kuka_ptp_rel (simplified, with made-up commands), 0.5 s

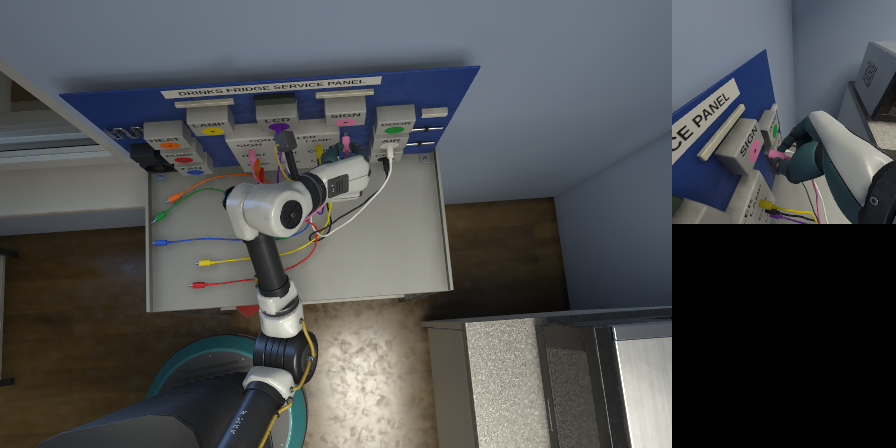R joints 36 28 96 -19 -96 98, 542 -517 342, 65 -16 -74, -20 -98 4, 2, tips 15 34 124, 16 56 126, 6 45 63, -10 43 56, -21 42 51. Torso joints 440. Base. Camera 248 -440 1270, 17 -3 -98, -19 -98 0

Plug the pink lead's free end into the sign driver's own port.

PTP_REL {A1 1.49, A2 -0.89, A3 -2.57, A4 -1.03, A5 1.32, A6 -0.04}
GRIP(0.0)
SET_thumb({thumb_x -1.2, thumb_y -7.8, thumb_z 2.9})
SET_index({index_x -1.5, index_y 7.7, index_z 3.0})
SET_middle({middle_x 0.0, middle_y 0.3, middle_z 1.0})
SET_ring({ring_x 0.1, ring_y -1.1, ring_z 1.2})
